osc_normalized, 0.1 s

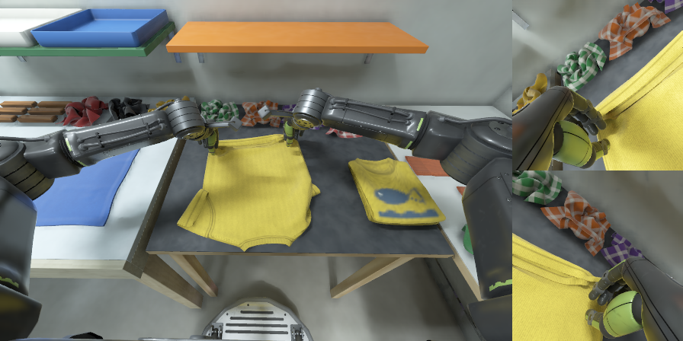R 607 -95 47, 6 1 -100, 100 1 6, 12, tips 15 34 124, 21 60 126, 4 60 125, -13 61 122, -28 63 109. L 565 145 44, 7 1 -100, -100 -4 -7, 12, tips 15 -34 124, 21 -60 125, 4 -60 126, -12 -61 122, -28 -63 109. Base. Camera 102 2 472, 66 1 -75, 2 -100 0

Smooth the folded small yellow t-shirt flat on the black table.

[0.024, 0.012, -0.024, 0.001, 0.011, -0.034, 0.76, 0.000, 0.000, 0.000, 0.000, 0.000, 0.000, 0.000, 0.000, 0.000, 0.000, 0.000, 0.000, 0.000, 0.000, 0.000, 0.029, -0.002, -0.021, -0.001, -0.006, 0.033, 0.77, 0.000, 0.000, 0.000, 0.000, 0.000, 0.000, 0.000, 0.000, 0.000, 0.000, 0.000, 0.000, 0.000, 0.000, 0.000, 0.000, 0.000, 0.000]
